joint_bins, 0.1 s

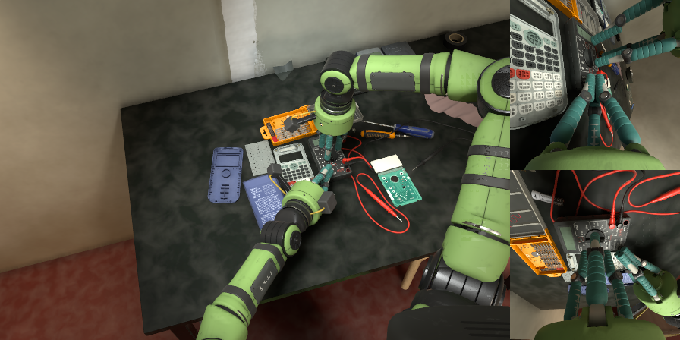R joints -6 119 -7 100 118 -73 111, 385 -474 58, 0 1 -100, -97 26 0, 30. L joints 81 -23 -104 65 -66 2 63, 366 -422 44, 0 -97 -26, 1 -26 97, 2. Torso joints 509. Camera 193 101 844, 33 -46 -82, -86 -50 -6

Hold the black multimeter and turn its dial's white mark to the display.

126 127 128 128 127 130 128 75 126 128 129 127 127 129 126 1 128
